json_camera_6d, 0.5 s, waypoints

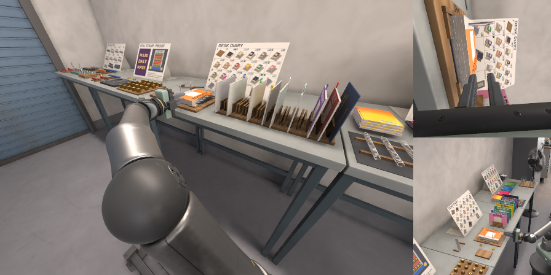R -110 -181 620, 56 -46 69, -2 -84 -55, 16. Base. Head -9 34. Camera 256, 0 -83 -56
{"arm": {"position": [-0.110, -0.181, 0.620], "rotation": [-0.826, -0.299, 0.478, -0.016, -0.835, -0.550], "gripper": 0.016}, "base": [0.000, 0.000, 0.000], "head": [-0.151, 0.594]}

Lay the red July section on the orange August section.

{"arm": {"position": [0.039, -0.126, 0.532], "rotation": [-0.690, 0.178, 0.701, -0.442, -0.871, -0.214], "gripper": 0.016}, "base": [0.000, 0.000, 0.000], "head": [-0.151, 0.595]}
